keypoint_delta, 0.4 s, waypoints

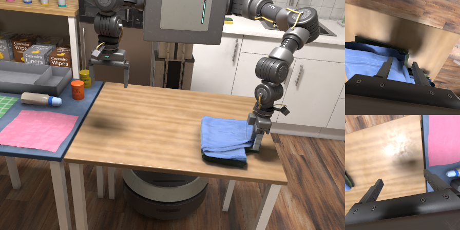R -183 511 1017, 0 100 0, -100 0 5, 109. L 370 672 943, 0 100 0, -6 0 -100, 52. Base. Camera 723, 5 53 85, 100 -9 0

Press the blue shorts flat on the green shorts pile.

R499500500502499500502500500 L500500501500500506499501490 B500500500
